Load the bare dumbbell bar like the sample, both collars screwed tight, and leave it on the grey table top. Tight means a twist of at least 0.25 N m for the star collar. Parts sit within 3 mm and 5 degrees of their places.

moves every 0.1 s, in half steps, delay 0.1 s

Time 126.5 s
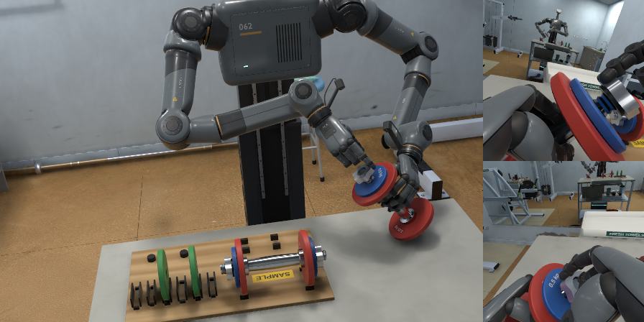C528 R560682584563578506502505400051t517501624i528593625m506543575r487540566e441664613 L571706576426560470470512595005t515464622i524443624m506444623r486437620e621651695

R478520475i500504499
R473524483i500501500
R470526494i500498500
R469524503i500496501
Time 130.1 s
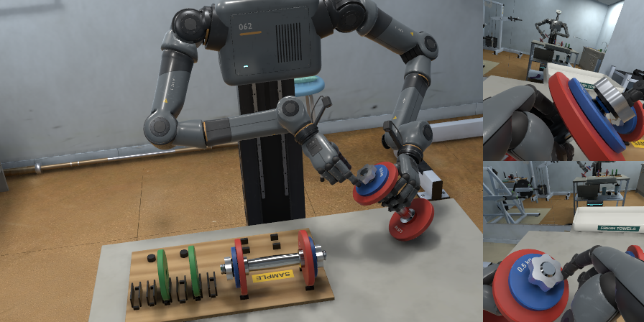C528 R551692583563578504500505400050t517501624i528590625m506543575r487540566e432666619 L571706576426560469470512595004t515464621i524443624m506444623r486437620e621651695

R504494532
R510488531
R519484528i500498501
R527478521 L502496504
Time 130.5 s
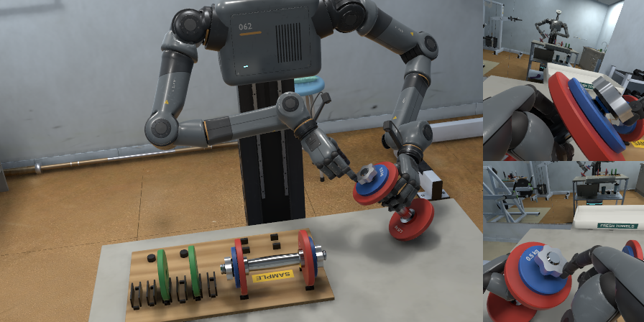C528 R552692590562578504500506400051t517501624i528592625m506543575r487540566e432668621 L571706576426560469470512595004t515464621i524443624m506444623r486437620e621651695

R532474513
R535472503
R533476491i500505499
R529480484i501508499
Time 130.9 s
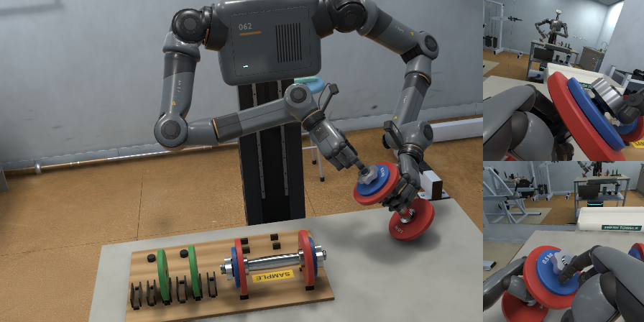C528 R558687592563578504500506400047t517501624i527585626m506543575r487540566e438669620 L572706576426560469471512595004t515463621i524442624m506444623r486437620e622651695

R523484475i501510499e523486477
R516490467i501512499
R505498462i501512498
R496506463i501511498
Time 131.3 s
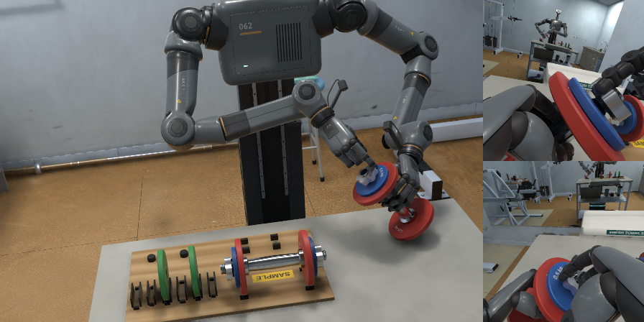C528 R563684586563578505501505400050t517501624i528591625m506543575r487540566e444667616 L571706576426560470471512595004t516464621i524443624m506444623r486437620e621651695

R488510465
R484514471
R479520478i500501500 L503496502
R473522486i500498501
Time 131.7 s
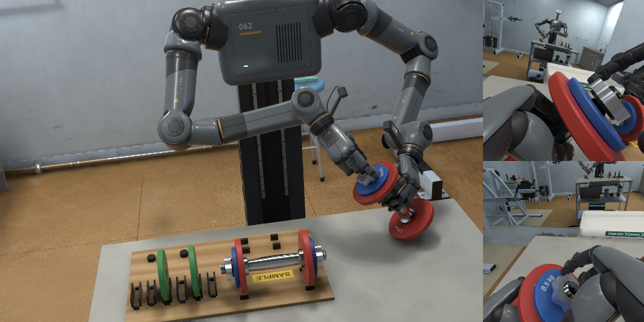C528 R561686581563578504501505400054t517501624i528599624m506543575r487540566e442666615 L571706577426560469470512595004t515464621i524443624m506444623r486437620e621651695

R471524496i499495501
R472522505i499494501e473500508
R475520514e473502510
R479516519i500497500
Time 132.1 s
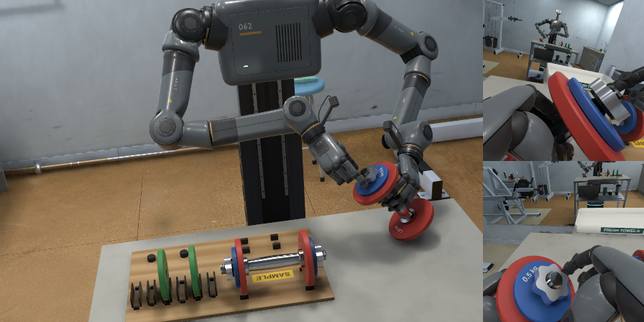C528 R554692580563578504500505400052t517501624i528594625m506543575r487540566e436666617 L571706576426560469470512595004t515464621i524443624m506444623r486437620e621651695

R485512528
R489506529i500497500
R493504520i500499500
R499500509
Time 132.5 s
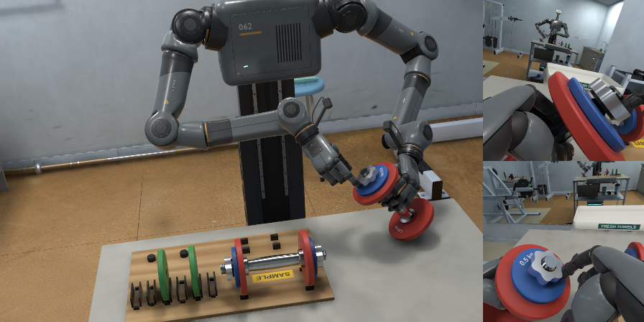C528 R551694585563578504500505400050t517501624i528591625m506543575r487540566e433668621 L571706576426560469470512595004t515464621i524443624m506444622r486437620e621651695

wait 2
L502496504
R502498504
R502492514500500503500
R504486525
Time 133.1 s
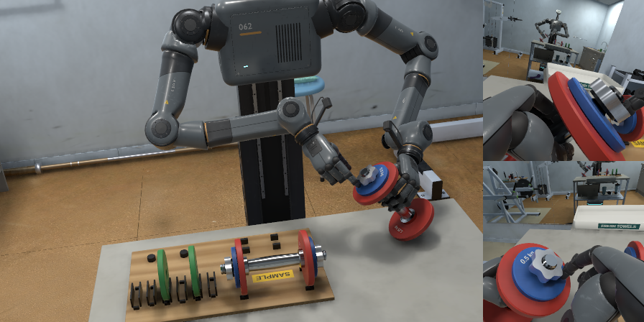C528 R552694585563578504500505400050t517501624i528591625m506543575r487540566e432668621 L571706577426560469470512595004t515464621i524443624m506444622r486437620e621651695

R511482530
R518480530
R525476523e526500491 Lt504480492i499517493r500503499
R530474514
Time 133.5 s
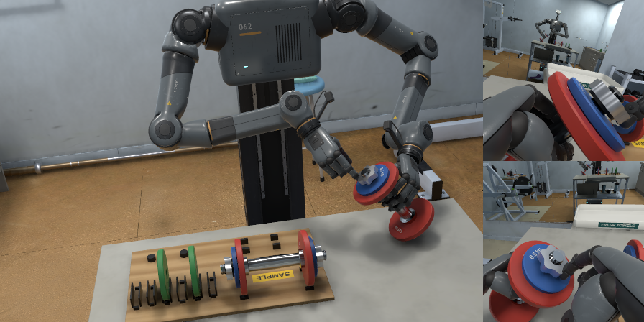C528 R553692590561579505500506400050t517501624i527590625m506543575r487540566e435669622 L571706576426560469470512595004t515463621i524443624m506444622r486437620e621651695

R531474505i500504500
R530478496i501506500
R528480485499500502500i501508500
R523484477i501509500
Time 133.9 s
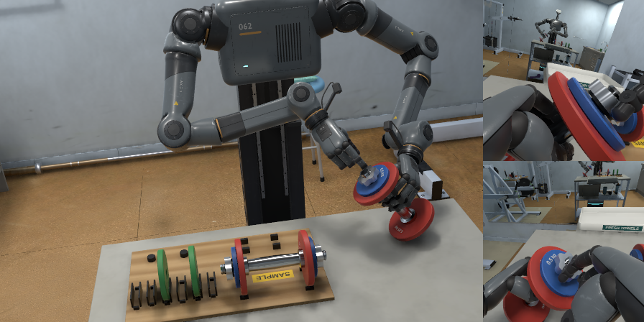C528 R559687592562579505500506400048t517501624i527586625m506543575r487540566e441669620 L571706576426560470470512595004t515463621i524443624m506444622r486437620e621651695

R518490471i501510499
R510494468
R500500466i501508498e500490486
R493506468e492490487
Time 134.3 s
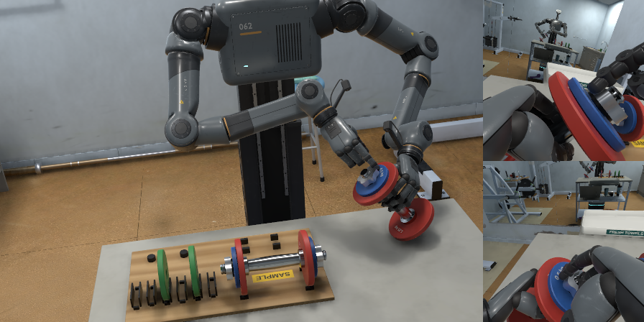C528 R564684587561579505500506400051t517501624i528592626m506543575r487540566e446668617 L571706576426560470470512595004t516464621i524443624m506444622r486437620e621651695

R486512471
R484514477
R489510488i500499500
R495504497
